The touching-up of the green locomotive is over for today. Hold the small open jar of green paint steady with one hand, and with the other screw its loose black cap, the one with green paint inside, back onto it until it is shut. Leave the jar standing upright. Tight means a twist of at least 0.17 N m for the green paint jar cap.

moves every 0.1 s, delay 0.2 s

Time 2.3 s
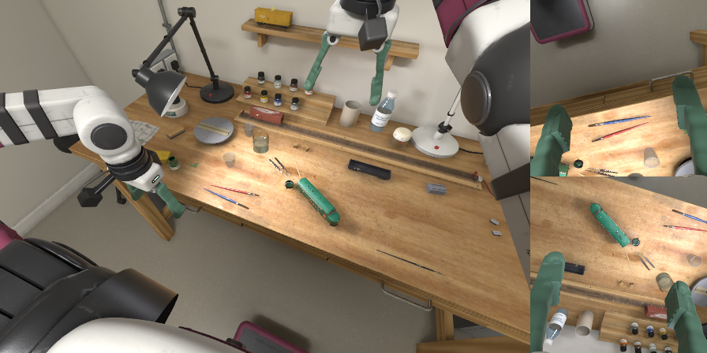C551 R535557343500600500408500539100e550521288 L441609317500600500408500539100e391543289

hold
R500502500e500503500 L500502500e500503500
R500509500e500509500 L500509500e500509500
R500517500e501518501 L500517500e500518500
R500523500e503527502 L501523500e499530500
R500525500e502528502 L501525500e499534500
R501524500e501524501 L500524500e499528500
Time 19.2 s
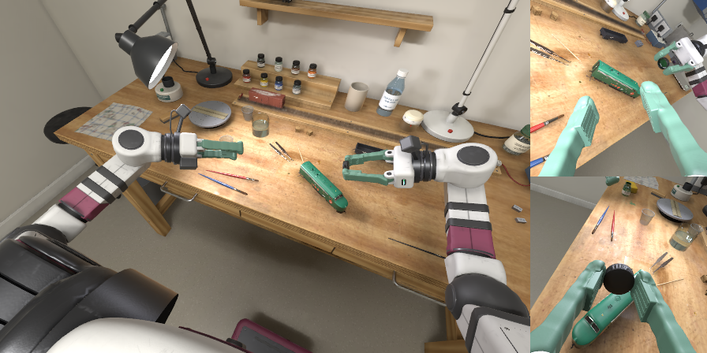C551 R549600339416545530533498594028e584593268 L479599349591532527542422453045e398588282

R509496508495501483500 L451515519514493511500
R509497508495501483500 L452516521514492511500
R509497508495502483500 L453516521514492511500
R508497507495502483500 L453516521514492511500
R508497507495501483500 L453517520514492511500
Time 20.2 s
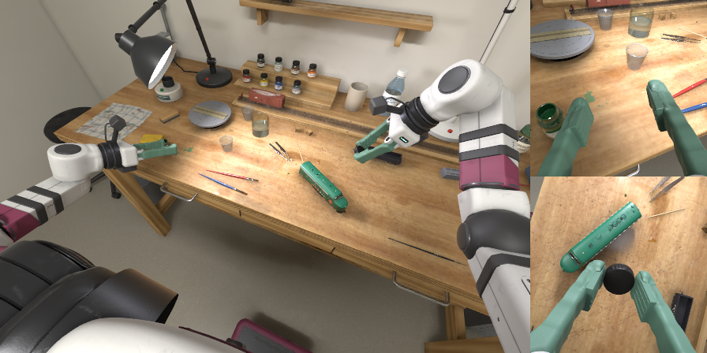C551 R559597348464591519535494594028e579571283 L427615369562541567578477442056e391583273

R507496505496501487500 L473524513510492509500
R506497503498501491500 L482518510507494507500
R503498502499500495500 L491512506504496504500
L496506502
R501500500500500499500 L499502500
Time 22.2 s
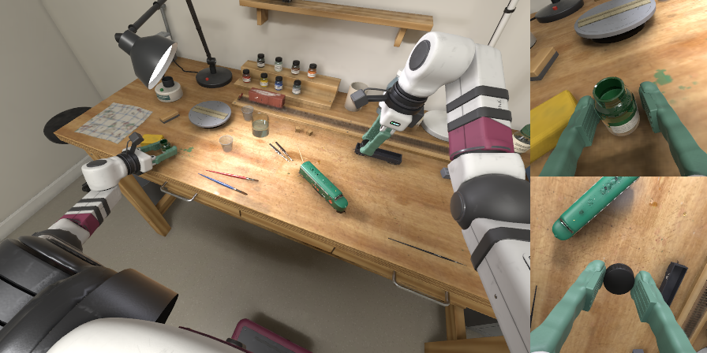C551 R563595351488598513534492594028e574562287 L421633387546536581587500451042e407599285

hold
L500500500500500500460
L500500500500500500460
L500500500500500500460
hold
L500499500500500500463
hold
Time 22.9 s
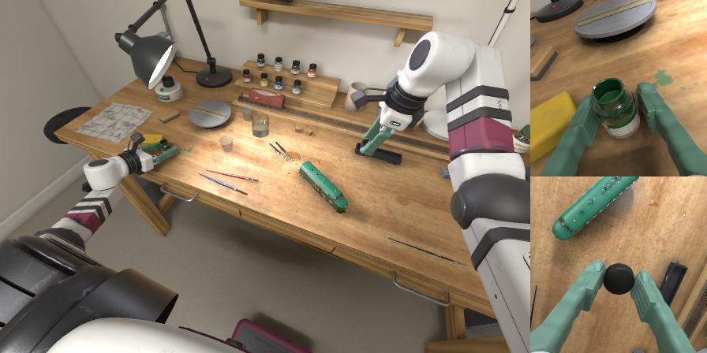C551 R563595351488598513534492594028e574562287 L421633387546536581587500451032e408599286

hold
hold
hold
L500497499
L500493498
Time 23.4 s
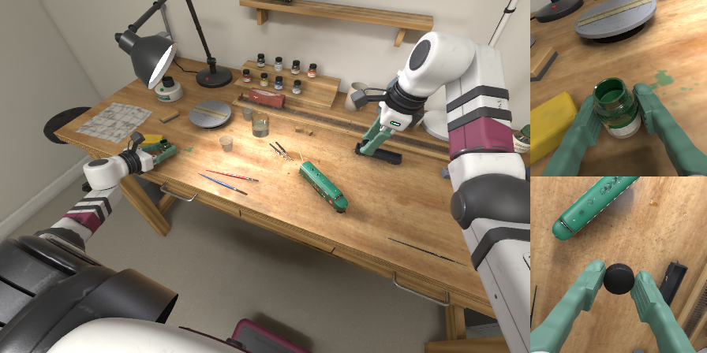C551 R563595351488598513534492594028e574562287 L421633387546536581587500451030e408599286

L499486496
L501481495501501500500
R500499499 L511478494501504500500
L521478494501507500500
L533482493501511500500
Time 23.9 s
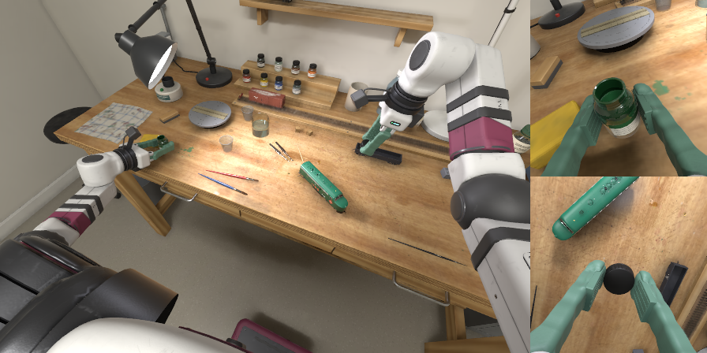C551 R563595351488598513534492594028e574562287 L423625386547536581586500449030e403595282

L544485492501514499500
L550487491501516500500
R500500500 L552489488501517500500
L552491486501517501500
L551493484501516502500
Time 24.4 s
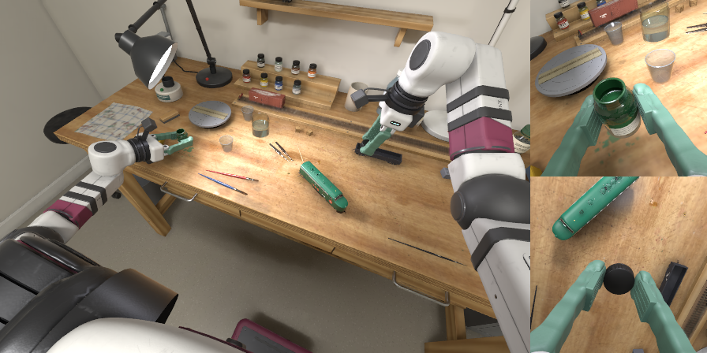C551 R563595351488598513534492594028e574562287 L443618382564534569573502432030e403594284

L551494483501516502500
L551496483500516502500
L551498483500515503500
L551499483501514503500
L551500484501513503500
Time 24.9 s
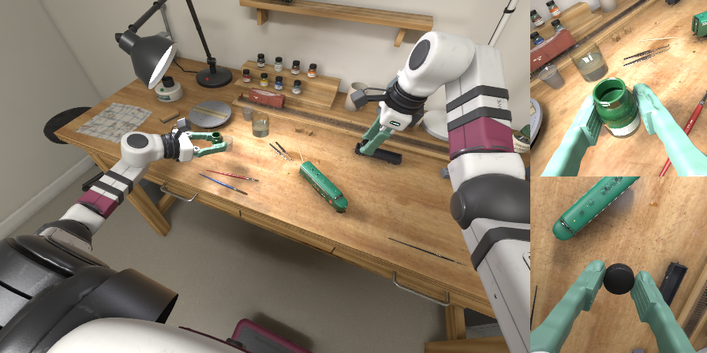C551 R562595351488598513534492594028e574562287 L474615372581536546548505412030e412599290

L552501485501512503500
L552501486501511502500
L552501487501510502500
L552500488501509502500
L552499488501508502500
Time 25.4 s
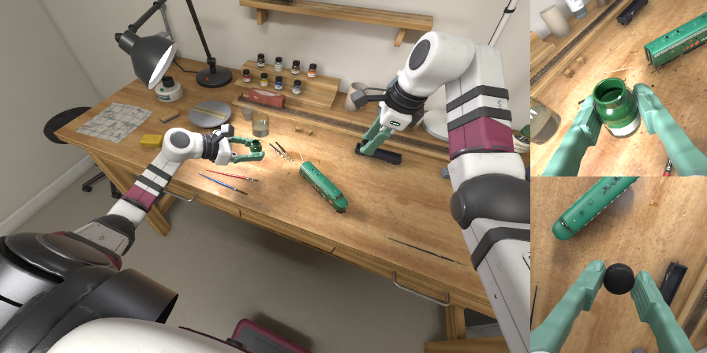C551 R562595351488598513534492594028e574562287 L503615365587539529528510404030e429607297

L551499488501508502500
L551498488501508502500
L552497487500508502500
L551497486500507502500
L548498487501507502500
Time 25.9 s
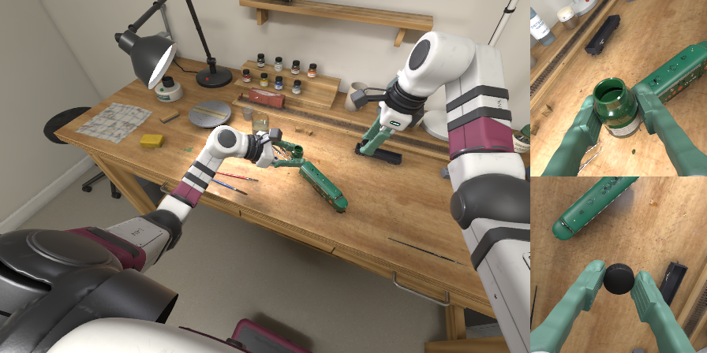C551 R562595351488598513534492594028e574562287 L528615359589542518514512402030e446609301

L546499488501507503500
L541500491500505503500
L536501495500503502500
L530502498
L523502499
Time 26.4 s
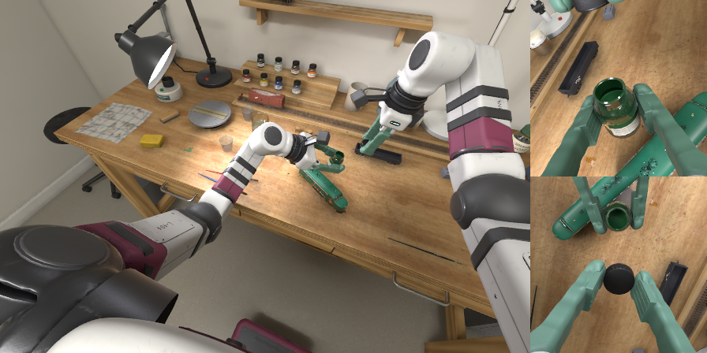C551 R562595351488598513534492594028e574562287 L555615353588546508502513401030e470605304

L515501500
L509500500
L504500500
hold
hold
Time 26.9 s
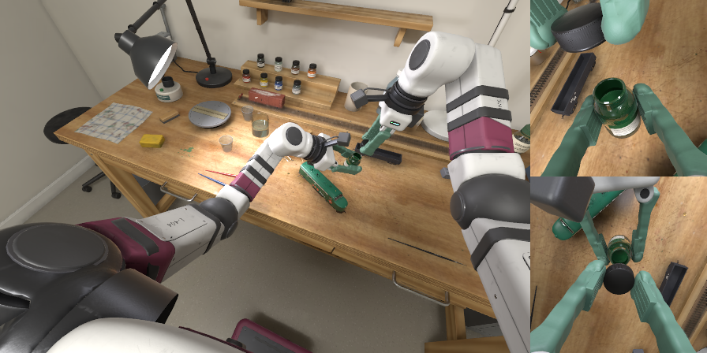C551 R562595351488598513534492594028e574562287 L563615353588546508502513401030e476603305

R500502500501500501500
R500505500501500503500
R500511501502500506500
R500515502503499508500
R499516502503499508500
R499516502503500507500
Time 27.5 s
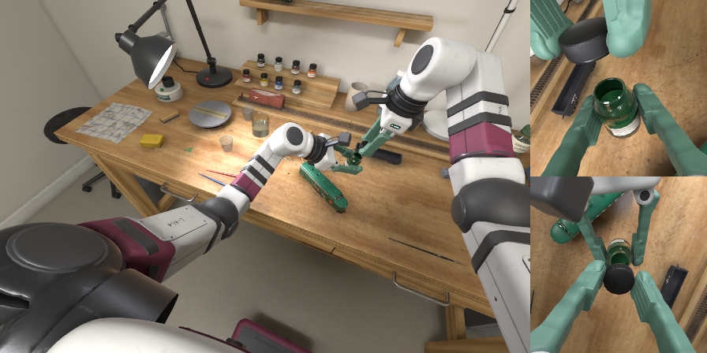C551 R563598351484598514535492593028e576565287 L563615353588546508502513401030e477603305

R499512501502500504500
R499507500501500502500
R499504500
R499504501
R498502501
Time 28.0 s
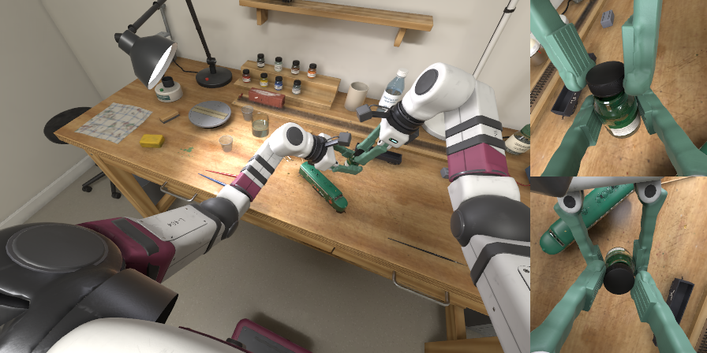C551 R562605352473595518535492593028e577570284 L563615353588546508502513401030e476603305

R497500500
R497500500499500498500
R498501500498500495500
R499501500497500492500
R499501500497501491500
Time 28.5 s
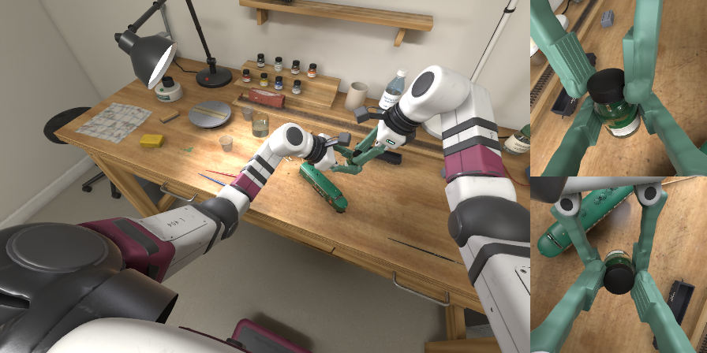C551 R561606352475595517535492593028e576570285 L563615353588546508502513401030e476603305

R499502500497501493500
R499502500498500496500
R500503500499500498500
R501503499
hold
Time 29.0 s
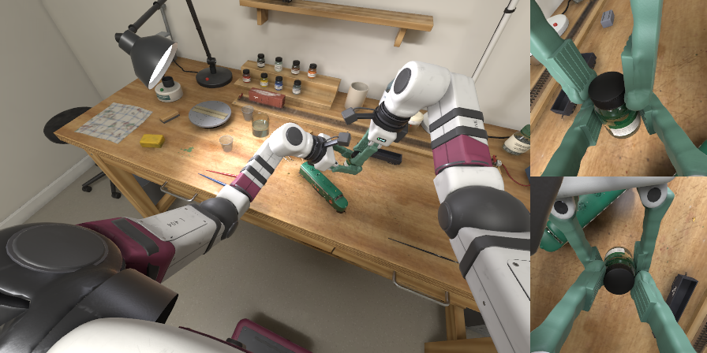C551 R561607353487598514535492593028e572567287 L563616353588546508502513401030e477603305

hold
hold
R500502499499505500500
R500502499498512501500
R500503499496522503500
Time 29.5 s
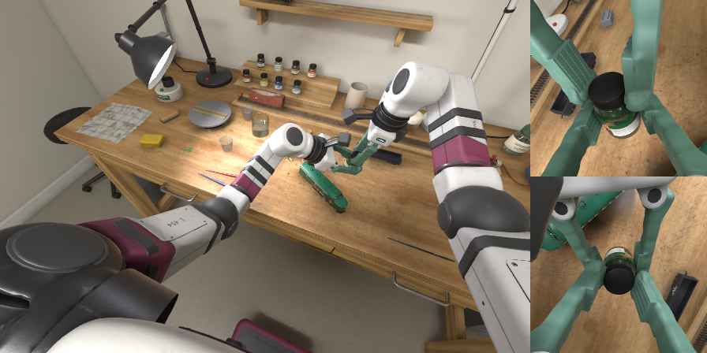C551 R561607353488598514536491593028e572568287 L563616353588546508502513401030e477603305

R500502500495533505500
R500502500494542506500
R500502499494547506500
R500502499494549507500
R500503499493549507500
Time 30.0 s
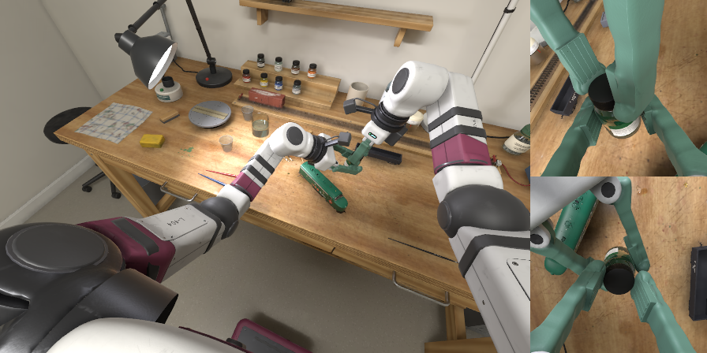C551 R561607353488598513581502559028e572568287 L563616354588546508502512401030e477603305

R501502499493549507500
R501502500494550507500
R501502500494550507500
R501502500493550507500
R501502500493550507500 L499499499
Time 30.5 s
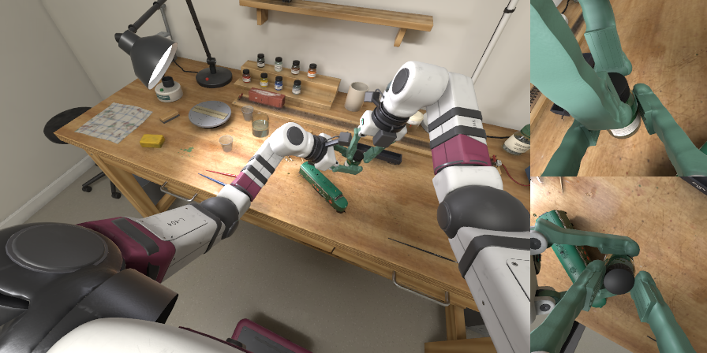C551 R561607352488598513596515479028e572568287 L563616353588547508502513401030e477603305

R501502499494550506500
R501502499494550506500
R501502500494549507500
R501502500494549507500
R501501500494550506500
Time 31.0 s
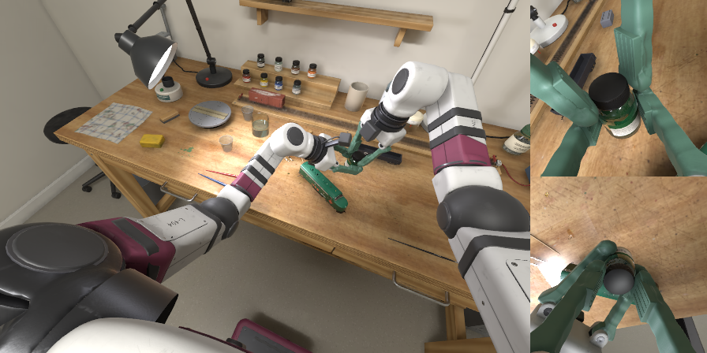C551 R561607352487598513528516405028e572567287 L563616353588546508502513401030e477603305

R501501499494550506500
R501501499494550507500
R501502499494550507500
R502501499494549506500
R501501499494545506500
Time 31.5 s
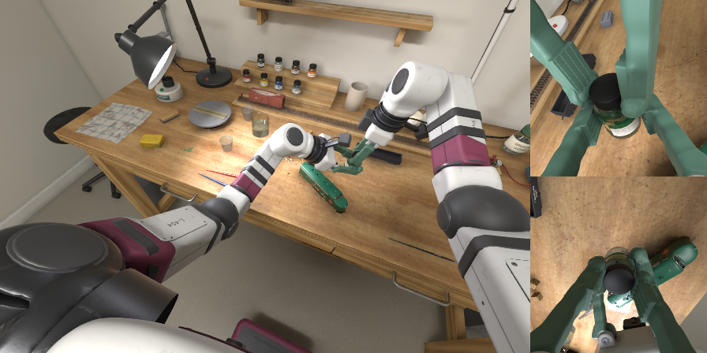C551 R561607353487598513446505416028e572568287 L563615353588546508502514401030e477603305

R501501499495538505500
R501501499496527503500
R501501499498517502510
R501501499499509501500
hold
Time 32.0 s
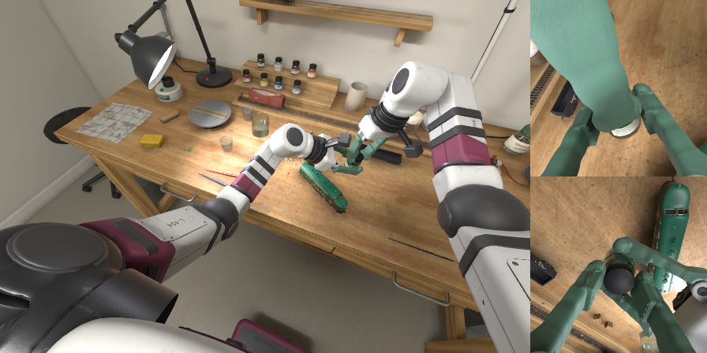C551 R561607353487598513404491474028e572567287 L563615353589546508502514401030e477603305

hold
hold
hold
R500500500500499500500
R500500500501495499500
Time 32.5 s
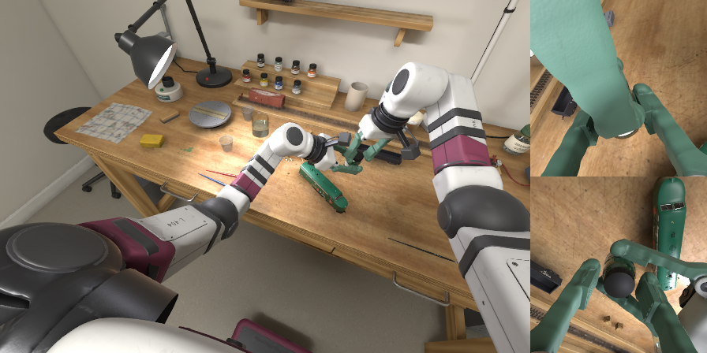C551 R561608352488598513402490482038e572567287 L563615353588546508502513401030e476603305

R500499500502489498500
R500500500503479497500
R500500500504469496500
R500500499505460495500
R500499500505454494500
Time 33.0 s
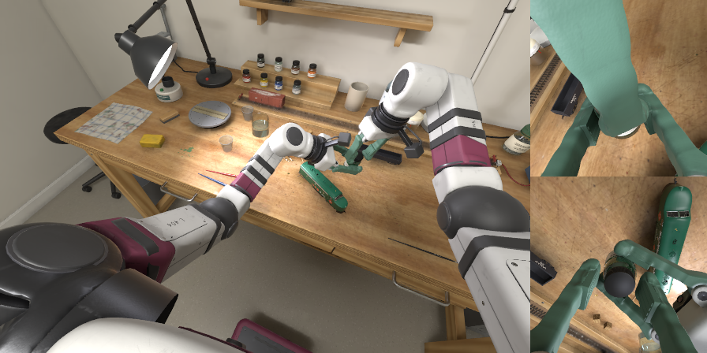C551 R561608353488598513407493464038e572568287 L563615353588546508502513401030e476603305

R500500500506452493500
R500500500506451493500
R499500499506451493500
R499499500506451494500
R500500500506451494500
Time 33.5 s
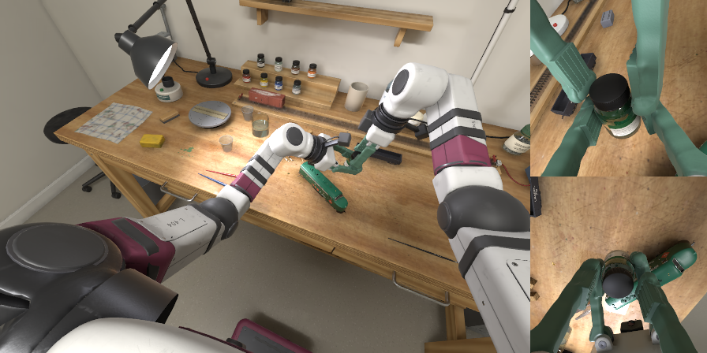C551 R561608352488598513467508406038e572567287 L563615353588546508502513401030e476603305

R501499500506452494500
R500500499506457494500
R500500499505464495500
R500500500503475497500
R500499500502485498500
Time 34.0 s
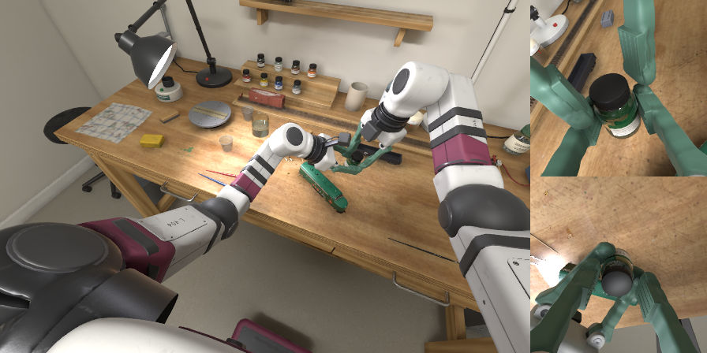C551 R561608352488598513554518418038e572567287 L563615353588546508502513401030e476603305

R500499500501493499500
hold
hold
R500500500500500500462
hold
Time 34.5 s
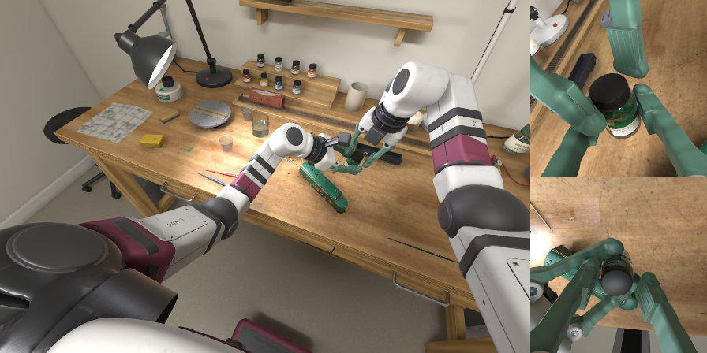C551 R561608352487598513574518436038e572567287 L563615353588546508502513401030e476603305

hold
hold
R500500499
hold
hold
hold
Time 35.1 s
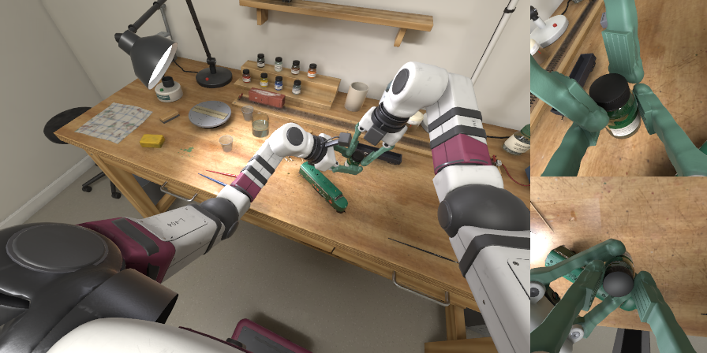C551 R561608353487598513575518436029e572567287 L563615353588546508502513401030e477603305

R500500499500501500500
R500500499499505500500
R500500499498512501500
R500500499497522503500
R500500499496532504500
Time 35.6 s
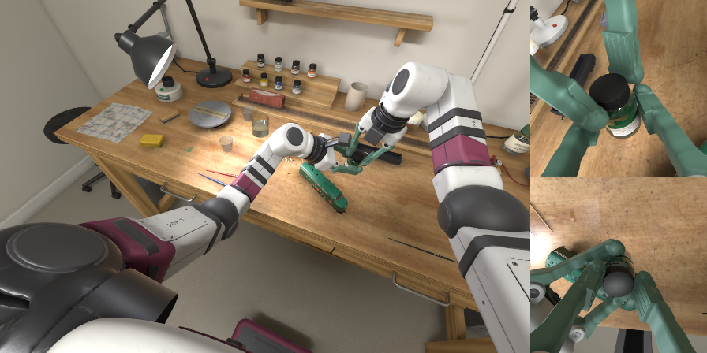C551 R561608353488598513573518434028e572567287 L563615353588546508502513401030e476603305

R500500499495541505500
R500500499494546506500
R500500499494548506500
R500500500494549506500
R500500500494548507500
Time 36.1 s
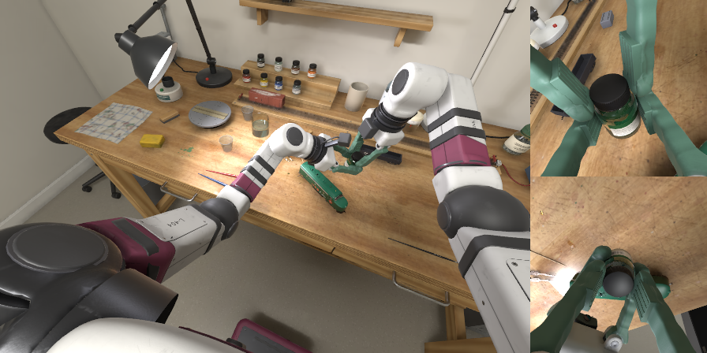C551 R561608353487598513516515402028e572567287 L563615353588546508502513401030e476603305

R500500500494548506500
R500500499494549506500
R500500499494548506500
R500500500495543505500
R501500500496537504500
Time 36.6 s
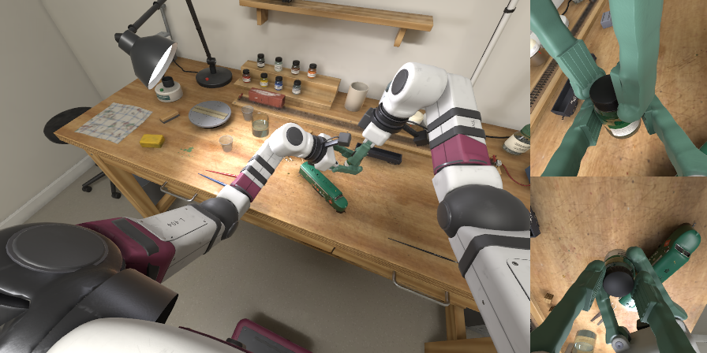C551 R561608352487598513424499435028e572567287 L563615353588546508502513401030e476603305

R501500500497527503500
R501500500498517502500
hold
R502500500500503500500
hold
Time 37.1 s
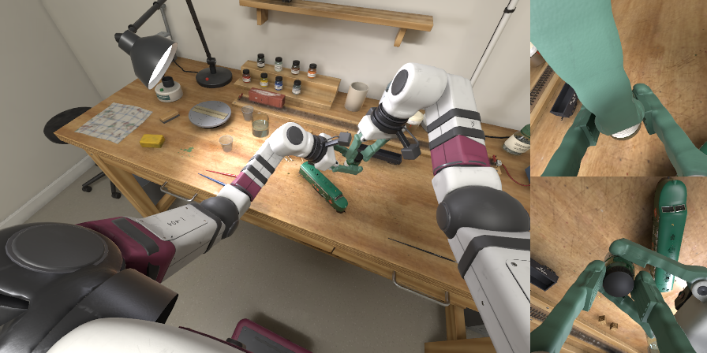C551 R561608352487598513403490479028e572568287 L563615353588546507501513401029e477603305

hold
R502500500500501499518
hold
hold
hold
hold
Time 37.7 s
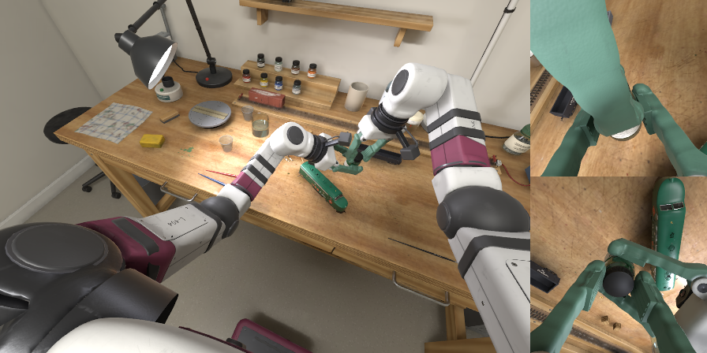C551 R561608352487598513402490481028e572568287 L563615353588546507501513401029e477603305

hold
hold
hold
R500498500
R500496499
R501491498
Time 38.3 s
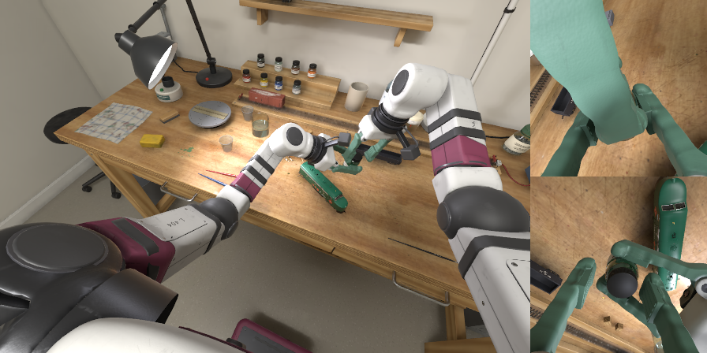C551 R561608352488598513402490482046e572568287 L563615353588546508502513401029e476603305

R502486498
R502482498 L497499500
R502481497 L491499499
R501484498 L482499499
R500489498 L473500500
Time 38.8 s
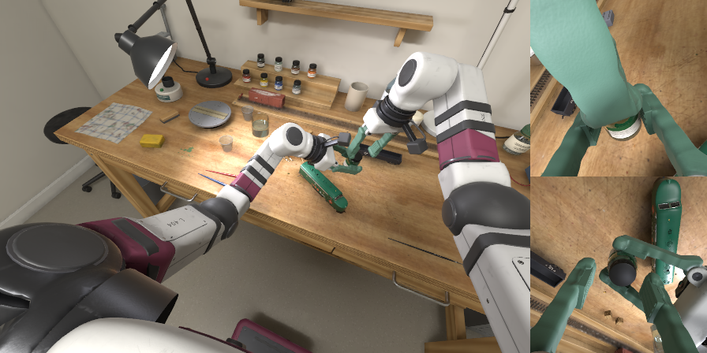C551 R562601352488598513402490482046e574565287 L562615353588546508502513401029e475604305

R500494499 L465500503500498499500
L459500506499497498500
L455500509499496497500
L452501512499494497500
L450501513499493498500
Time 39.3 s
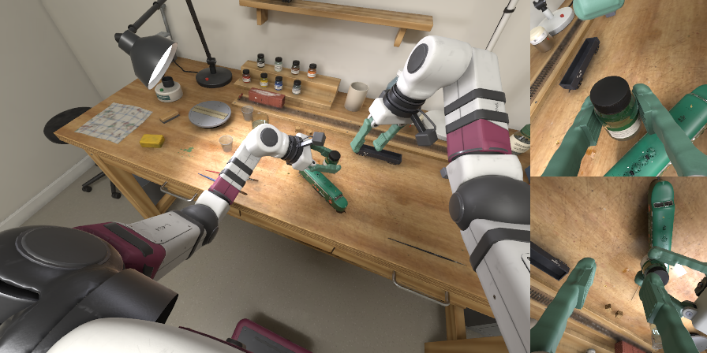C551 R562597351488598513402490481046e574563287 L544615355589545511506512401029e459608303

L449501512499493498500
L449502512499493498500
L449501511499493499500
L449500511499492499500
L449500512499491498500
